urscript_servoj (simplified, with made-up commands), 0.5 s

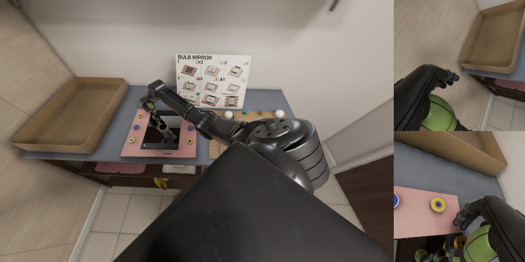R joints 43 16 -18 61 27 -63 -5, 656 -231 45, 0 0 -100, 98 21 0, 35, tips 14 20 124, 24 70 125, 6 71 125, -10 40 66, -22 39 59. L joints 114 62 -73 111 87 -97 48, 442 273 450, 0 0 -100, -100 0 0, 96, tips 15 12 123, 21 -106 124, 4 -106 125, -13 -107 122, -28 -104 102. Torso joints 460. Base. Head -44 55. Camera 76 -50 618, 41 -40 -82, -69 -72 0
right: servoj([0.7518, 0.2722, -0.3152, 1.0690, 0.4638, -1.1002, -0.0800])
right: rq_move(161)
right: set_thumb([0.014, 0.020, 0.124])
right: set_index([0.024, 0.070, 0.125])
right: set_middle([0.006, 0.071, 0.125])
right: set_ring([-0.010, 0.040, 0.066])
right: set_little([-0.022, 0.039, 0.059])
left: servoj([1.9966, 1.0846, -1.2798, 1.9406, 1.5099, -1.6964, 0.8381])
left: rq_move(0)
left: set_thumb([0.015, 0.012, 0.123])
left: set_index([0.021, -0.106, 0.124])
left: set_middle([0.004, -0.106, 0.125])
left: set_ring([-0.013, -0.107, 0.122])
left: set_little([-0.028, -0.104, 0.102])
set_torso([0.460])
set_base([0.000, 0.000, 0.0000])
set_head([-0.7679, 0.9613])

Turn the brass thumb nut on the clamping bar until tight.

right: servoj([0.7372, 0.3343, -0.2853, 1.0720, 0.5383, -1.0993, -0.1660])
right: rq_move(168)
right: set_thumb([0.015, 0.023, 0.124])
right: set_index([0.023, 0.070, 0.125])
right: set_middle([0.006, 0.070, 0.125])
right: set_ring([-0.010, 0.041, 0.066])
right: set_little([-0.021, 0.039, 0.059])
set_base([0.000, 0.000, 0.0017])
set_head([-0.7653, 0.9605])
